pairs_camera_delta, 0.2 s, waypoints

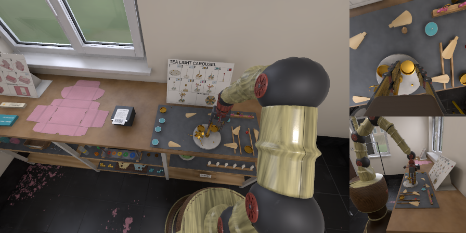R 242 69 932, 0 56 83, 96 23 -16, 44. Base. Camera 865, 0 -57 -82

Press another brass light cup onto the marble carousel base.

position x=+0 y=+1 z=+1 rotation rx=+0.0 ry=+0.1 rz=+0.0 grip=-10 | base forward=+0 left=+0 turn_left=+0.0
